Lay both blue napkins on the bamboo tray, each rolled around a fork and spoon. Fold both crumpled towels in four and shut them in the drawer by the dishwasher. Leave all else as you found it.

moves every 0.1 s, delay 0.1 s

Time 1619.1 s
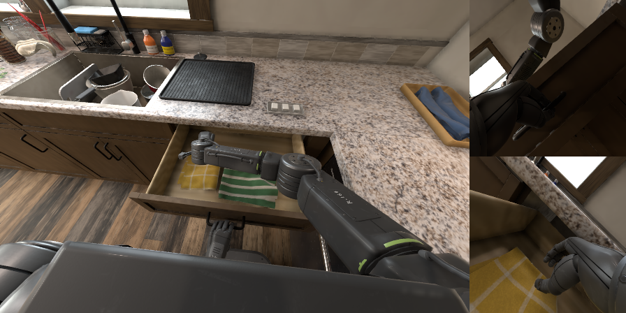C555 R464634360497596529492471595033t513517604i517562605m503562605r489563602l476564592e537587296 L493640278521570569480572433000t514460602i518454605m503460603r490460602l477453592e405613224 E506554

R508443479t500493500i500507500m500507500r500507500l501505500e518469517
R510440486t500498500i500502500m500502500r500502500l500502500e517459519
R512438492t500493500i500507500m500507500r500507500l500507500e517442521 Ll501501500
R514437494501500500500t500498500i500502500m500502500r500502500l500502500e516429520
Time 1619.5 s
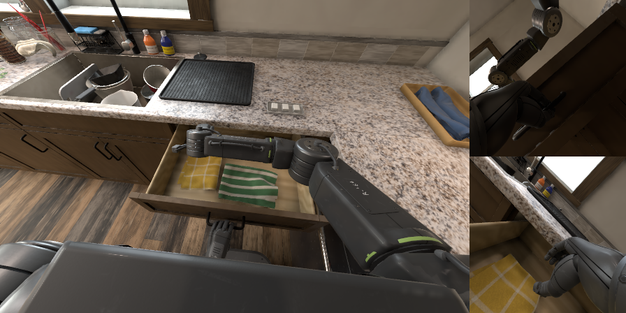C555 R466616354497597526492474596043t513512604i518567605m503567605r489568602l477569592e544578301 L493640278521570569480572433000t514460602i518454605m503460603r490460602l476453592e405613224 E506554

R517439495502500500500t500493500i500507500m500507500r500507500l500506499e518427515
R520444495503501500500t500498500i500501500m500502500r500501500l500501500e517433509
R525454496503501499500t500493500i500506500m500506500r500506500l500506499e520442503
R530464499504501499500t500498500i500502500m500502500r500502500l500502500e523447499
